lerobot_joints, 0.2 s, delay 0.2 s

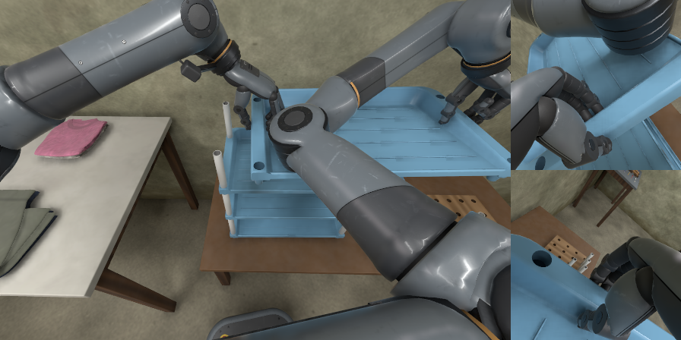R joints 87 -7 85 97 -100 -77 28, 434 -550 1112, 0 -1 -100, -18 -98 1, 30, tips 17 19 124, 25 65 125, 6 66 125, -14 43 56. L joints 84 42 -56 101 110 -71 -24, 495 -87 1112, 0 -1 -100, 17 99 -1, 30, tips 17 -26 123, 26 -72 124, 6 -73 124, -15 -72 121. Torso joints 647. Base. Head -10 50. Camera 125 -15 1398, 63 -11 -77, -18 -98 0
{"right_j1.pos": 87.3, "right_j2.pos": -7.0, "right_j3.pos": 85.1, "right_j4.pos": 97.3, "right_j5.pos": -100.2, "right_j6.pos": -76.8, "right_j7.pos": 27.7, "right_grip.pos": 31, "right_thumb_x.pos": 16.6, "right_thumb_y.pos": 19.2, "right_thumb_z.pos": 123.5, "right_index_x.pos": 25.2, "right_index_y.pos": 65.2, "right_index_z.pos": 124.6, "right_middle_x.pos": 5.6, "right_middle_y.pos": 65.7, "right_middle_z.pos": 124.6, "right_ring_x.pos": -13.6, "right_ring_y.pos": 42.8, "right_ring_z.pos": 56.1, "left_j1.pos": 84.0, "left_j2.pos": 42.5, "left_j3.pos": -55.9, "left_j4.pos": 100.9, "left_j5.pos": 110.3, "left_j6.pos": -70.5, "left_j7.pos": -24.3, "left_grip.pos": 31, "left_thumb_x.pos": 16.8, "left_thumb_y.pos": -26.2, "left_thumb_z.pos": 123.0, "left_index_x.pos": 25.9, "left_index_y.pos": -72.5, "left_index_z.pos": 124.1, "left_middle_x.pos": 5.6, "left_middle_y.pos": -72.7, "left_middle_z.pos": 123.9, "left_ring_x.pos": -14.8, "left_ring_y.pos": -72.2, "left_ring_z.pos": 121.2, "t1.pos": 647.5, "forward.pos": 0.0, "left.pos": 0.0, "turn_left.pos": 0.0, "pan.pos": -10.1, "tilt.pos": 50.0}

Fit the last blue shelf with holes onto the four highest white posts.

{"right_j1.pos": 78.1, "right_j2.pos": -7.3, "right_j3.pos": 70.6, "right_j4.pos": 87.3, "right_j5.pos": -93.9, "right_j6.pos": -89.4, "right_j7.pos": 38.8, "right_grip.pos": 16, "right_thumb_x.pos": 24.5, "right_thumb_y.pos": 72.7, "right_thumb_z.pos": 97.4, "right_index_x.pos": 23.2, "right_index_y.pos": 36.2, "right_index_z.pos": 111.6, "right_middle_x.pos": 5.6, "right_middle_y.pos": 38.0, "right_middle_z.pos": 109.6, "right_ring_x.pos": -13.4, "right_ring_y.pos": 42.4, "right_ring_z.pos": 56.4, "left_j1.pos": 84.2, "left_j2.pos": 40.9, "left_j3.pos": -54.5, "left_j4.pos": 86.1, "left_j5.pos": 112.8, "left_j6.pos": -76.7, "left_j7.pos": -36.7, "left_grip.pos": 13, "left_thumb_x.pos": 24.0, "left_thumb_y.pos": -75.1, "left_thumb_z.pos": 95.2, "left_index_x.pos": 23.9, "left_index_y.pos": -42.7, "left_index_z.pos": 113.2, "left_middle_x.pos": 5.6, "left_middle_y.pos": -57.3, "left_middle_z.pos": 118.8, "left_ring_x.pos": -14.8, "left_ring_y.pos": -63.2, "left_ring_z.pos": 119.1, "t1.pos": 647.4, "forward.pos": -0.2, "left.pos": 0.0, "turn_left.pos": 0.0, "pan.pos": -10.1, "tilt.pos": 50.0}
